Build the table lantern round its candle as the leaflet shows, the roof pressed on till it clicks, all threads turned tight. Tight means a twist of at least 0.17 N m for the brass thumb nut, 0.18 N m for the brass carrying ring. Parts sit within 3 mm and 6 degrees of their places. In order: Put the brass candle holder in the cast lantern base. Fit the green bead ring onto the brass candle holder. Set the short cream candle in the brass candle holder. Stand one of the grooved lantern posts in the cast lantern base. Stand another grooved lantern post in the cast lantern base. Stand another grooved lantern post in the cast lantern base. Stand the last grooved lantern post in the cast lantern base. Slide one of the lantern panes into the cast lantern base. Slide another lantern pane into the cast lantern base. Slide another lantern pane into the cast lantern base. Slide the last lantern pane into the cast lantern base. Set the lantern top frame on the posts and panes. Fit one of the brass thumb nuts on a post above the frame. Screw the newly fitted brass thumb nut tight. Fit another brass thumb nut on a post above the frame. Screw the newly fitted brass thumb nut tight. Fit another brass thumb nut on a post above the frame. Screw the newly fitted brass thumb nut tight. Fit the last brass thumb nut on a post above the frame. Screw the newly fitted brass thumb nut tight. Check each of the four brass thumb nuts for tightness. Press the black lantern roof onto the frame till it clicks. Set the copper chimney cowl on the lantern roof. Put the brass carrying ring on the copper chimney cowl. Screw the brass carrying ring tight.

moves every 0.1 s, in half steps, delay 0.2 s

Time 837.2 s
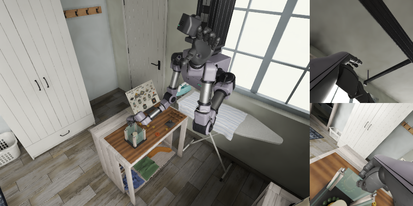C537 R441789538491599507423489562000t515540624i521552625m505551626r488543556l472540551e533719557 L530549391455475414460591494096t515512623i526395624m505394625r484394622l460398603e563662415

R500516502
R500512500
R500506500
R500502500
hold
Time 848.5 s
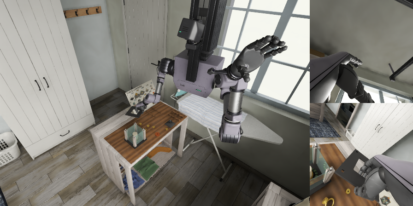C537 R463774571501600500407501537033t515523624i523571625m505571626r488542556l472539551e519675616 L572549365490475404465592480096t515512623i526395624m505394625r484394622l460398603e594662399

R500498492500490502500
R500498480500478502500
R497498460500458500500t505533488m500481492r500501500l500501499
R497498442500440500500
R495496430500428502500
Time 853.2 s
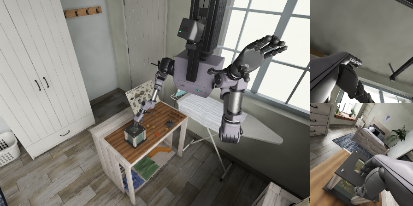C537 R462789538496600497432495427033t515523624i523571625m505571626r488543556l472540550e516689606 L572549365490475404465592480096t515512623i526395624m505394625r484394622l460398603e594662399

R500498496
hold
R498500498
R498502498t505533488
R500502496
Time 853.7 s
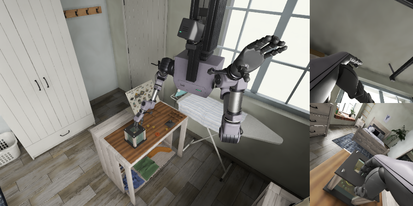C537 R462789538497600496432495427033t515523624i523571625m505571626r488543556l472540550e516690606 L572549365490475404465592480096t515512623i526395624m505394625r484394622l460398603e594662399

R500502496
hold
hold
hold
R500500498500500500500t502517496i499491498m500490497
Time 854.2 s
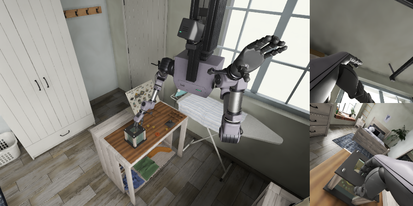C537 R462790538497600496432495427033t516523624i523571625m505571626r488543556l472540550e516690605 L572549365490475404465591480096t515512623i526395624m505394625r484394622l460398603e594662399

Rt499500500i500499500m500499500
Rt500499500i500501500m500501500
hold
Rt500500499i500501500m500501500
Ri500501500m500501500
Rt500496500i500505500m500505500
Rt500492500i501508499m500507499r500498505l500499504
Rt500491501i501507500r500499505
Rt500495500i500503500r500499505l500499504
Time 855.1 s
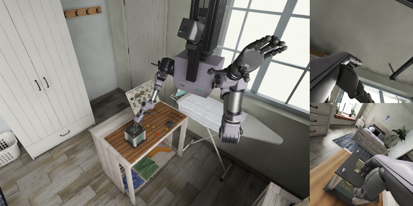C537 R462790538497600496432495427042t515519624i523576626m505576626r488543556l472540551e516690605 L572549365490475404465592480096t515512623i526395624m505394625r484394622l460398603e594662399

Rt500499500r500499505l500499504
Rr500499505l500499504
Rr500499504l500499504
hold
R498494500
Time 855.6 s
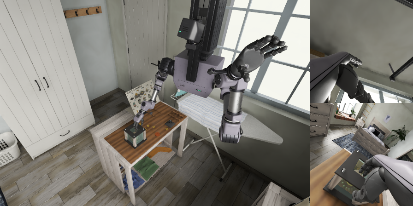C537 R462790538497600496432495427052t515513624i524580625m505580625r489541564l473538558e516690605 L572549365490475404465591480096t515512623i526395624m505394625r484394622l460398603e594662399

R498482500e506492508
R500466502500502500500
R502448504500504500500
R498446522502520500500
R499460548502546498500
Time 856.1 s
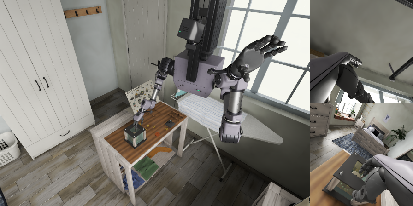C537 R462785538497600496431495428052t515513624i524580625m505580625r489540566l473538559e516688607 L572549365490475404465592480096t515512623i526395624m505394625r484394622l460398603e594662399

R499488570500566498500
R497518582500576500500
R497540582502578498500
R497548582502580498500
R496552584502578498500
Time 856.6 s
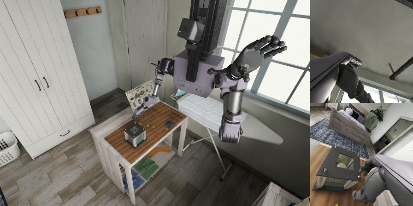C537 R461781553497600498405497470052t515513624i524580625m505580625r489540566l473538559e516679613 L572549365490475404465592480096t515512623i526395624m505394625r484394622l460398603e594662399

R498560584500578498500
R497574580500574498500
R497590568500564498500
R499596550502550498500
R501592532502532498500
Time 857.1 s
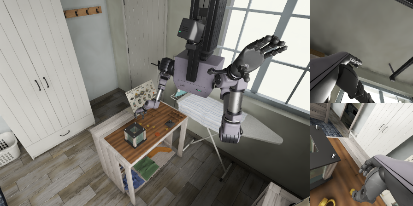C537 R460797575499600499407499536052t515513624i524580625m505580625r489540566l473538559e524689607 L572549365490475404465592480096t515512623i526395624m505394625r484394622l460398603e594662399

R502572516500516498500
R502550506
R500526502502502500500
hold
R500502500
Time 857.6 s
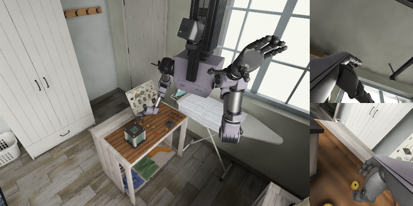C537 R460816581500600499416500555052t515513624i524580625m505580625r489540566l473538559e523702593 L572549365490475404465592480096t515512623i526395624m505394625r484394622l460398603e594662399

hold
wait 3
R500500502
hold
hold
hold
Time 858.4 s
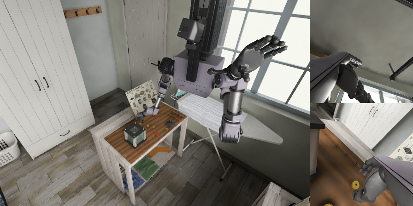C537 R460816581500600500416500555052t515513624i524580625m505580625r489540566l473538559e523704592 L572549365490475404465592480096t515512623i526395624m505394625r484394622l460398603e594662399

R502510500t500502500i500498500m500499500
R502518500t500505500i500495500m500495500
R500524500
R500526502t500505500i500495500m500495500
R500524500t500504500i500496500m500496500
R502520500t500504500
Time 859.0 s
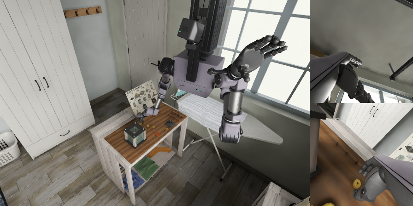C537 R460819581500600500416500555045t515516624i523577625m505576625r489540566l473538559e522705589 L572549365490475404465592480096t515512623i526395624m505394625r484394622l460398603e594662399

R500510500t500504500i500497500
Rt501513498i499493499m500494499r500500498l500500498
Rt499500500i500500499m500500501r500500501l500499500
Rt499498500i500502500m500501500
Rt499494501
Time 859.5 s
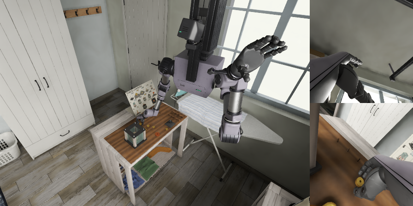C537 R460823581500600500416500555032t516524624i523571625m505571625r489540565l473538559e521708585 L572549365490475404465592480096t515512623i526395624m505394625r484394622l460398603e594662399

Rm500501500l500500501
Rt500501500i500499500m500498500
Rt500505500i500495500m500496500
Rm500495500
Rt500504500i500495500m500495500
Rt500504500i500495500m500495500
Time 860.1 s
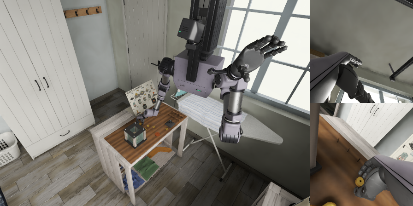C537 R460823581500600500416500555033t515523624i523571625m505570625r489540566l473537560e521708585 L572549365490475404465592480096t515512623i526395624m505394625r484394622l460398603e594662399

Ri500495500m500495500
Rt500504500i500495500m500495500
Rt500504500i500495500m500495500
Rt500503499i500498499m500499499
Rt501511497i500495498m500496498r500500498l500501498
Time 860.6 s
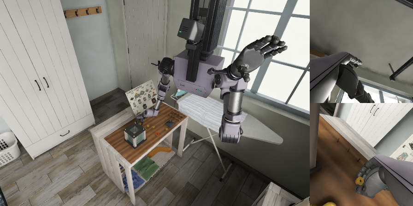C537 R460823581500600500416500555020t515528624i522563626m505563625r489540566l473537560e521708585 L572549365490475404465591480096t515512623i526395624m505394625r484394622l460398603e594662399

Rt502519494i499492497m500493496r500500497l500500497
Rt502521493i499490497m500491496
R500498500i499489497m500490496r500500497l500500498
R500488500r500500497l500500498
R498470500l500500498
